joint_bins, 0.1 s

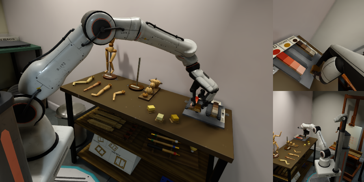R joints 66 37 68 -51 65 49, 285 -722 78, 1 1 -100, -46 -89 -2, 11, tips 21 42 176, 23 85 178, 10 63 89, -14 61 80, -31 60 72. Torso joints 281. Base. Camera -404 -333 450, 90 -7 -43, -3 -99 11

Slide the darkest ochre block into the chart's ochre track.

129 133 123 127 129 129 0 128 128 128 128 128 128 128 128 128 128 128 128 128 128 128 128 128 128 128
